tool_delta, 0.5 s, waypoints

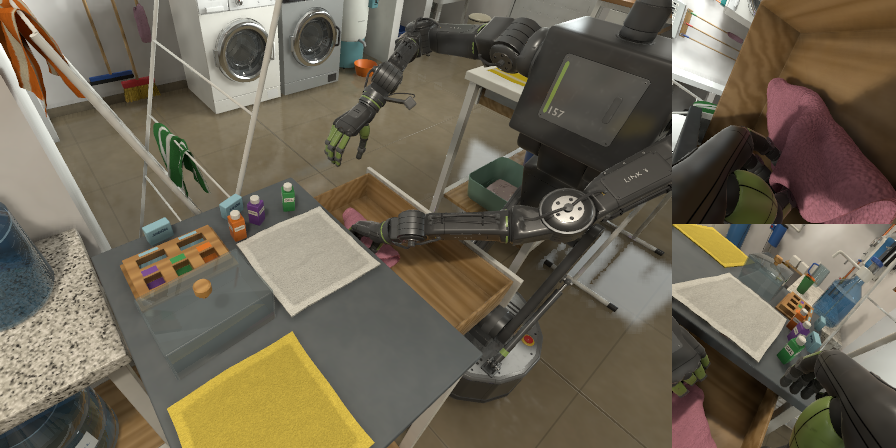R 67 558 829, -10 98 -14, -74 -17 -65, 67, tips 15 6 124, 21 87 125, 4 88 126, -12 88 121, -27 88 110. L 109 755 667, -33 94 -12, 42 4 -91, 0, tips 19 -44 119, 20 -72 124, 2 -48 124, -13 -62 121, -28 -63 110. Base. Camera 1495, 4 70 72, 100 -6 0

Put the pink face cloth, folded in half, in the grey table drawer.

R500500500500500500501t500500500i500500500m500500500l499501499 L501504505498500500499t500480492i501516496m502511495r500508500l500508499 B500500500
